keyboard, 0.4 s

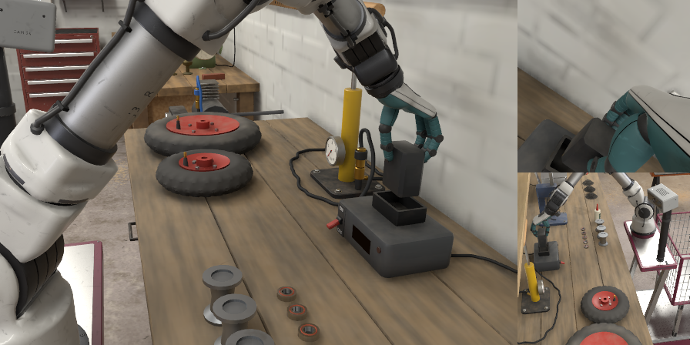R 263 300 881, 0 100 0, 96 0 26, 37, tips 16 21 124, 20 73 125, 4 73 125, -13 72 122. Camera 491, 0 36 93, 100 -1 0

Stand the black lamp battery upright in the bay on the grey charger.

> d1 f18 w3 q4 x15 thumb -2 0 0
